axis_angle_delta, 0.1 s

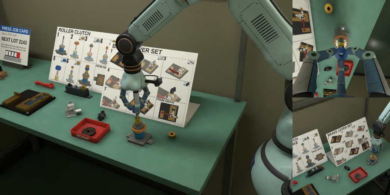R 496 138 146, 1 0 -100, 22 98 0, 27, tips 0 -21 146, 19 11 146, -19 11 146. Base. Camera -124 800 714, 56 -65 -50, -78 -62 -7

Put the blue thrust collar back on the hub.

position: 0.0 0.0 -0.5; gripper: 1.3; thumb: 0.0 1.0 -0.4; index: -1.2 -0.8 -0.6; middle: 1.1 -0.8 -0.5
base: 0.0 0.0 0.0
